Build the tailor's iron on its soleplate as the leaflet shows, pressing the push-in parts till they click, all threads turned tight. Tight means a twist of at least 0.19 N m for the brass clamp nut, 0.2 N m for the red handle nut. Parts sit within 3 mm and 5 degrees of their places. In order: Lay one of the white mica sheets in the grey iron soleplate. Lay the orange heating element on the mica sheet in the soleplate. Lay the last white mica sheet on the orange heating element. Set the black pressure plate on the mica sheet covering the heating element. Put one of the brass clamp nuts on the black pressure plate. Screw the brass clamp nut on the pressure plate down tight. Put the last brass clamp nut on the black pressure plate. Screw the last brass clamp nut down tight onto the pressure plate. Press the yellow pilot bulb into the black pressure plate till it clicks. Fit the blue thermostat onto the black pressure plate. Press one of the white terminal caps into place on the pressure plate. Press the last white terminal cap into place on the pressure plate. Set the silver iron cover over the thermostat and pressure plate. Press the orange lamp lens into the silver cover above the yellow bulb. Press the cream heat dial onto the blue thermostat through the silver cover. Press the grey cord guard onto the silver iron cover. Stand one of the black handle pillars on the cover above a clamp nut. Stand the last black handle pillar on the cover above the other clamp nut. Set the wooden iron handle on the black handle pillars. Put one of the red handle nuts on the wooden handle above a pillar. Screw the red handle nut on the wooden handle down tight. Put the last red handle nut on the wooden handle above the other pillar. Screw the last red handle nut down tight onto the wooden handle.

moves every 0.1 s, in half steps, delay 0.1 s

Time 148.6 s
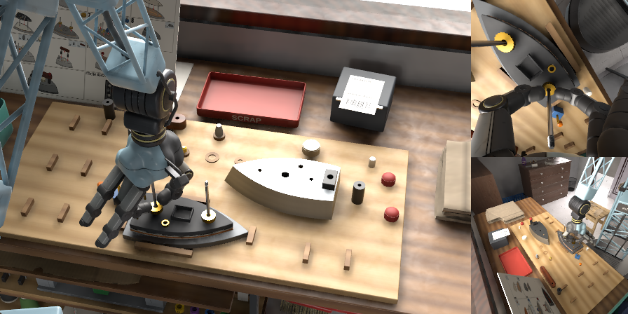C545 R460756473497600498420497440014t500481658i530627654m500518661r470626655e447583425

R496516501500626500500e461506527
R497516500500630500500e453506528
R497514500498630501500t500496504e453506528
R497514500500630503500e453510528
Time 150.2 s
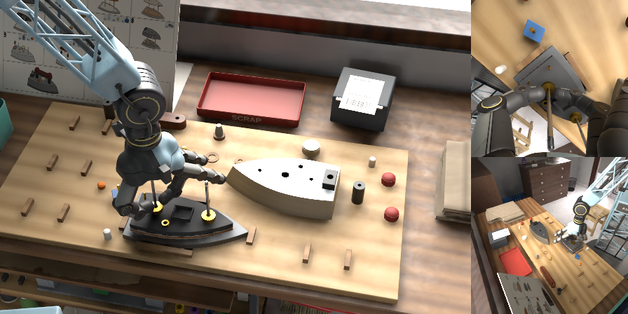C545 R461756473503600502585496553013t500481657i530627654m500516659r470626655e404591442

R500496503499448498500
R500496503500408500500
R498498501500398500500
R498500501502394499500t500499501e565476473
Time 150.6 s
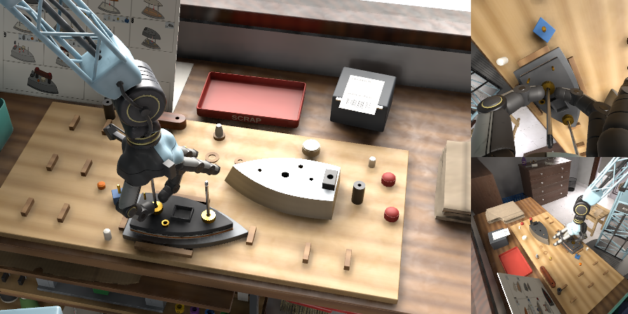C545 R461756474503600503561496579015t500480659i530627654m500518661r470626655e406589440

R498500501502392499500t500499501
R500500500500390500500t500498502
R499500498498388501500
R497500500500384500500
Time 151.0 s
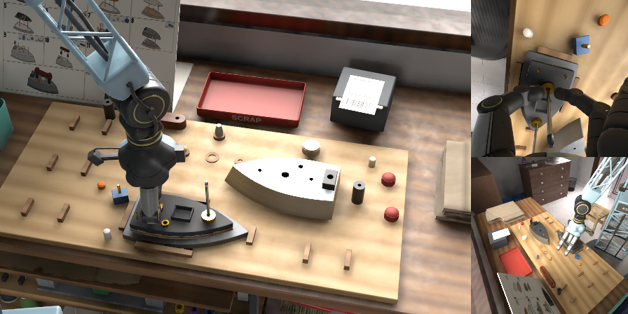C545 R461756474501600504489496599015t500479659i530627654m500518661r470626655e419585435

R497502500501380502500e562492479
R499502498501376502500t500499502
R499502498500376500500t500498502
R499502498500374500500
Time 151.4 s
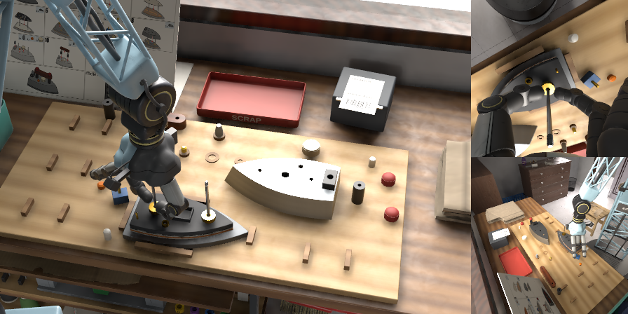C545 R460755474497600503418496557016t500479660i530627654m500518661r470626655e431583430

R502502499500374500500
R502502499500374500500e549504485
R502510499500376500500
R499518498498378501500
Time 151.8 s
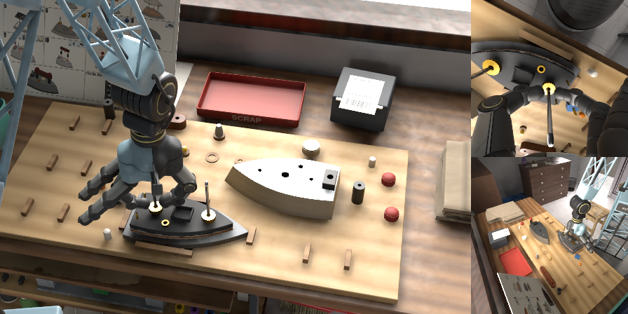C545 R460755473497600500404497473016t500479660i530627654m500518661r470626655e441583426

R499520498498414501500
hold
R496514498498494501500
hold
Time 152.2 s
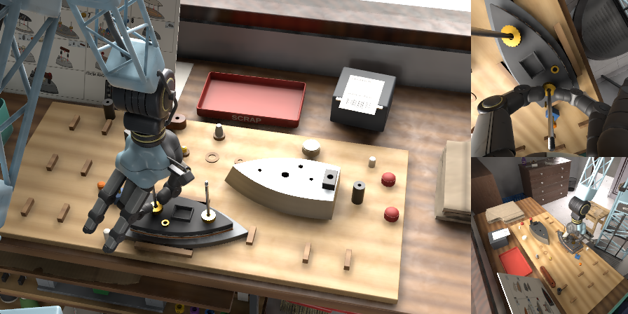C545 R460756473498600498428497431014t500480657i530627654m500517660r470626655e448584425

hold
R497514500498550501500e484506515
R496514501498600501500e467504523
R496512501498628501500e456504525
R497512500498630501500e458504527
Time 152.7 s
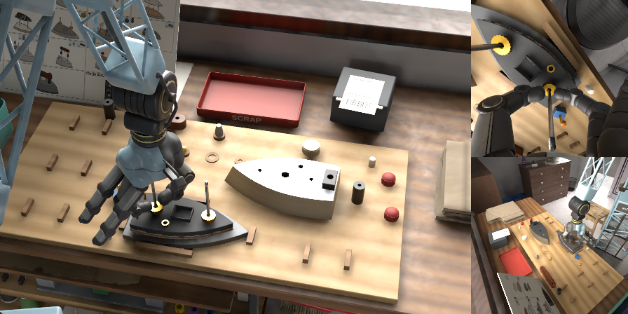C545 R460756473497600499411497455013t500481657i530627654m500517660r470626655e445584426

R499512498500630503500e456506525
R499514498498630501500e455508527
R499514498498630501500e452510526
R499514498500630500500e449510529
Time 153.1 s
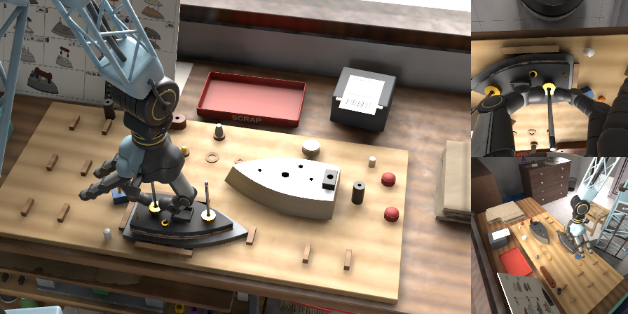C545 R460756474497600503409496541013t500481657i530627654m500517660r470626655e435583430

R500514500500628500500e446512531
R498514501500624500500e443516533
R498512501500620500500e441518532
R500512500500616500500e439520531
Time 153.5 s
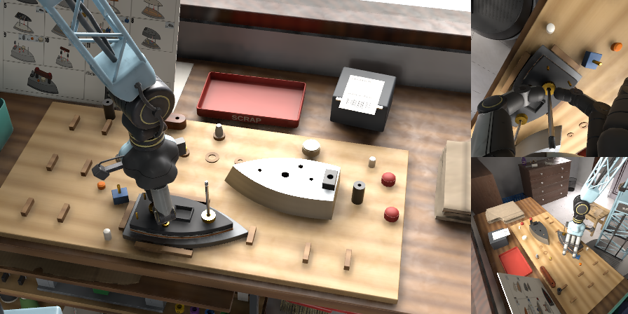C545 R461756474500600504472496596013t500480657i530627654m500517660r470626655e424584434

R500512500500612500500e439524531
R500512500500610500500e437528533
R501512502502608499500e434530532
R501508502502606499500e433530531
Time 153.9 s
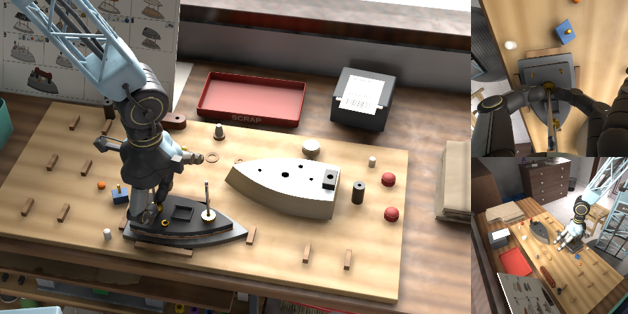C545 R461756473502600503546496588013t500480657i530627654m500517660r470626655e411588439

R501504502502602499500e432530526
R500500503500552500500
R500498503500478497500t500497503
R500498503500422497500
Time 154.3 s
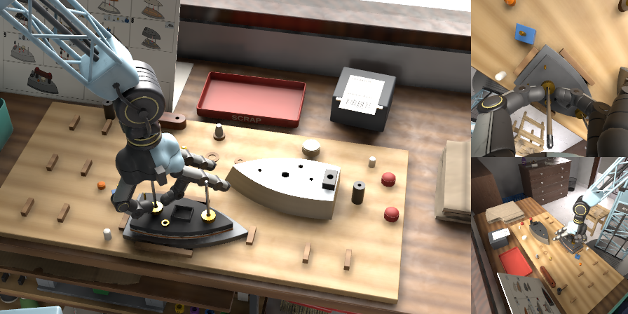C545 R461756473503600502588496547014t500480658i530627654m500518661r470626655e400592443

R500498500502400499500
R498500501500396500500
R498500501500394500500t500498502e565480476
R498500501500392500500t500498502
